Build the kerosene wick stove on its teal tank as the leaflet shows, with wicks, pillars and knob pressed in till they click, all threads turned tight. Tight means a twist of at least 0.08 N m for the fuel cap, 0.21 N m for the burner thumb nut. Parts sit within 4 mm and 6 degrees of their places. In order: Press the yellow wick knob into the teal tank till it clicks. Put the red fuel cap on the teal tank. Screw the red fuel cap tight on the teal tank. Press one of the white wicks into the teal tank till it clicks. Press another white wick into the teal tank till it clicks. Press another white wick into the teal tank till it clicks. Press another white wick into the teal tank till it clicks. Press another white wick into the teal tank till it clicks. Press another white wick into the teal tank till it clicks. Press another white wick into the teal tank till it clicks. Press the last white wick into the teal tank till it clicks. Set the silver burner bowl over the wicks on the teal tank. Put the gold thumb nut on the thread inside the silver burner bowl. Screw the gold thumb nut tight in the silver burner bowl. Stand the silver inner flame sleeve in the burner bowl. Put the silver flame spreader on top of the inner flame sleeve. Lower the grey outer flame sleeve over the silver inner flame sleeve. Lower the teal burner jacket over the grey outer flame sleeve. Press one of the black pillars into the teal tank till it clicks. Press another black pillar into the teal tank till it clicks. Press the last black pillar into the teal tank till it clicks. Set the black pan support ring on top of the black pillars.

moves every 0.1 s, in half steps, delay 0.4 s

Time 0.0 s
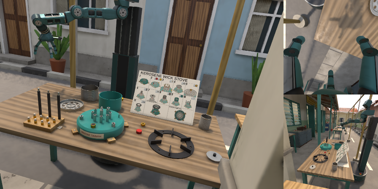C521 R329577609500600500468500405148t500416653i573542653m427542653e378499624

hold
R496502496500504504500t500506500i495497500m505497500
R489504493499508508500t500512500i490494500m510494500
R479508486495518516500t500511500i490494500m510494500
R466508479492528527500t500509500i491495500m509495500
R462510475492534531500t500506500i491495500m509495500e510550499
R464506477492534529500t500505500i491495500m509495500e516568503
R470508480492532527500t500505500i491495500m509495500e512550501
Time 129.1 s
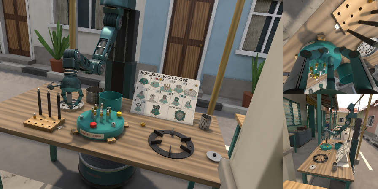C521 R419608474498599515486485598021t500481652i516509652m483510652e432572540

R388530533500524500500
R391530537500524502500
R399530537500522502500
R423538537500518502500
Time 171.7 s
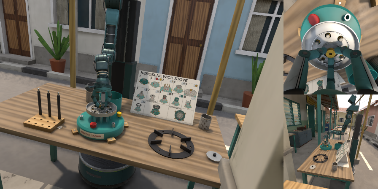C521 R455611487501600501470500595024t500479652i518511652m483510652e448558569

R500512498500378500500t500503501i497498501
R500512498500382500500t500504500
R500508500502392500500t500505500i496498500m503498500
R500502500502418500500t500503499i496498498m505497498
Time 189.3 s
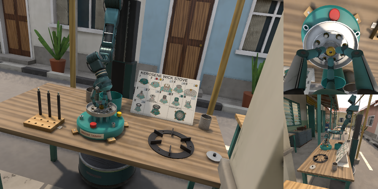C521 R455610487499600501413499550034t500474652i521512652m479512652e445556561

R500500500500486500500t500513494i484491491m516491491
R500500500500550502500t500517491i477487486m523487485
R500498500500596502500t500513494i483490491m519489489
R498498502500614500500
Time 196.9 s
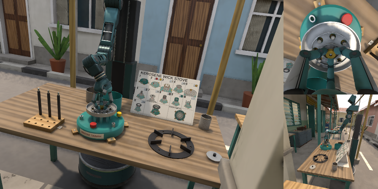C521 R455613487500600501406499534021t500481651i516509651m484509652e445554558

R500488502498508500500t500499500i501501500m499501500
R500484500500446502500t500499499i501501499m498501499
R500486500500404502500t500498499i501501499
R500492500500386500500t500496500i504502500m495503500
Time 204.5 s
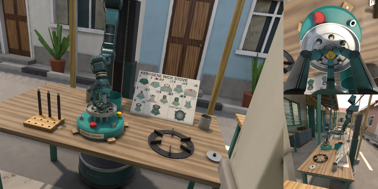C521 R454613486501600500454500589019t500483651i515508651m483510652e447558568

Ri468484475
Ri468484475m537479470
R500498502t500518490i477489485m526485483
R502498504500504502500t500504498i494497497m507496497
R504496504t500499500i501500500m500500501
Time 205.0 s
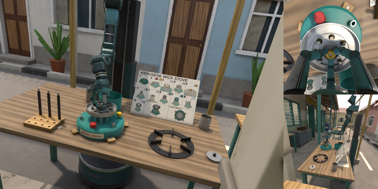C521 R454613486501600500453500588019t500483651i514508651m483510652e447558568

R504498504500502502500t500499500m499500500
R502498504500498500500t500499500i501500500m499501500
R502500502500496500500t500498499i501500499m498501499
R502500502500496500500t500497499i502501499m497502499
Rt500497499
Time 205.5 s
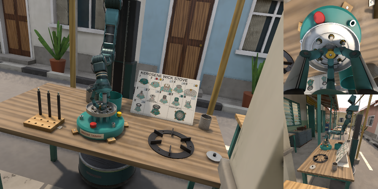C521 R454612487500600500454500589023t500481652i517510651m481511653e447558568

Rt500498500
hold
Rm499500501
R498496500t500495501i505503501m495503501
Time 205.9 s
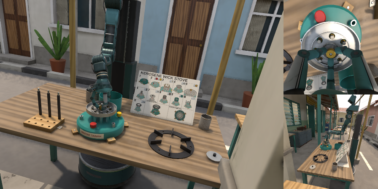C521 R455612487500600500452500588029t500478651i519511651m479512652e447558568

R498484500t500488501i511506501m488507501
R498466498t500483501i515509501m481511500
R492438495500502500500t500481501i517510501m483510500
R481416490500504500500m490506500
R462402479500510500500m497502500
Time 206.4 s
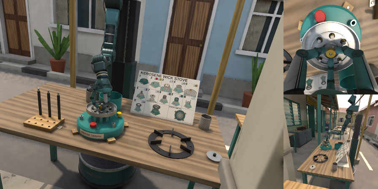C521 R455612487500600500452500588036t500474651i522513651m476514652e447558568

R448396472500514500500
R439394469502514500500
R439396469502514500500
R445404470500514500500
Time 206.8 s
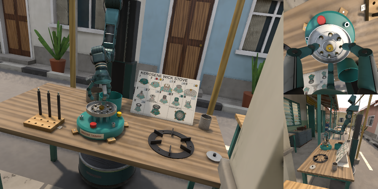C521 R452598486500600500453500589076t500454653i539523653m459524652e447557566

R454418476500512500500
R466440483
R481464490500504500500
R492486495
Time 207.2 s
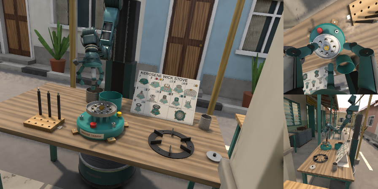C521 R440577480500600500463500593078t500453653i541524653m459524652e443552555

hold
hold
hold
B496500500
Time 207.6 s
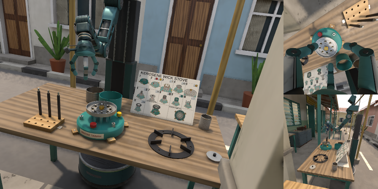C521 R434567476501600500467500594078t500453653i541524653m459524652e439547546

B485500500
B471500500
B457500500
B447500500
B439500499
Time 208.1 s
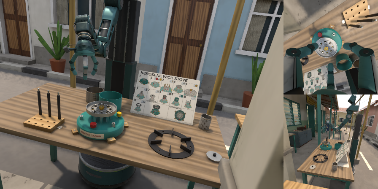C521 R434566476501600500468500595078t500453653i541524653m459524652e439547546

B434500499
B433500499
B435500500
B441500500
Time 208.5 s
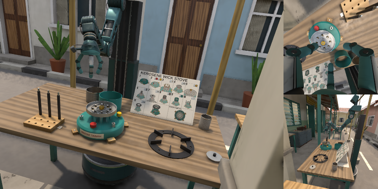C521 R439567490501600500468500595078t500453653i541524653m459524652e444547561

B450500500
B461500500
R497502494502500500500 B474500500
B488500500
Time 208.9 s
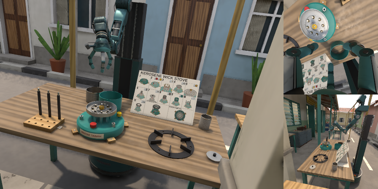C521 R448566517501600500468500595078t500453653i541524653m459524652e452547586

B498500504
B501500512
B501500523
R502500502 B500500533
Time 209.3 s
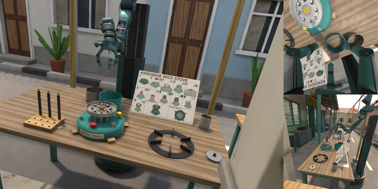C521 R454566534500600499468501595078t500453653i541524653m459524652e458547602

R506498506 B500500542
B499500551
B500500559
B500500566
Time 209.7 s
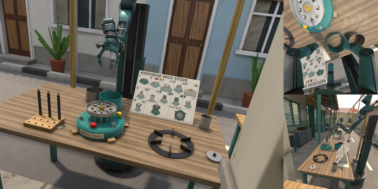C521 R456566532501600500466500594078t500453653i541524653m459524652e460547602

R500500498 B500500572
B500500577
B500500582
B500500584
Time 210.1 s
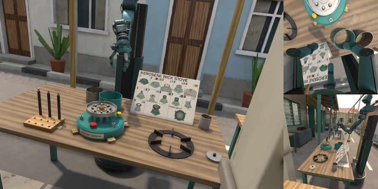C521 R473566532500600500454500589078t500453653i541524653m459524652e469547601

R502500501 B500500586
B500500587
B500500587
B500500585
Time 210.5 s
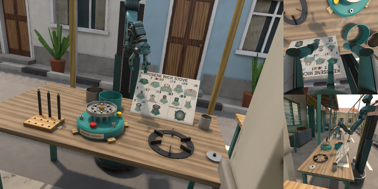C521 R506566535500600501435500576078t500453653i541524653m459524652e484547601

B500500582
B500500578
B500500573
R498500499 B500500568
